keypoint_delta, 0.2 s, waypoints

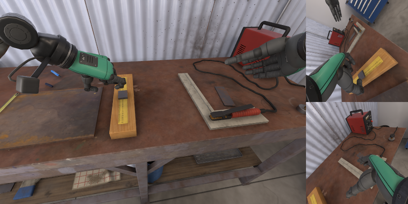R 239 145 326, -57 60 56, 80 28 53, 96, tips 15 -12 123, 21 106 124, 4 106 125, -13 107 122, -28 104 102. L -142 246 327, -5 93 37, -99 1 -17, 32, tips 16 -14 108, 16 -79 109, 6 -43 74, -10 -41 66, -22 -39 59. Camera 1295, 1 67 74, 100 -2 0

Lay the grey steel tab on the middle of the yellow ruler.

R500500501 L500500496499501497499501497t500500500i500500500m500500500r500500500l500500501
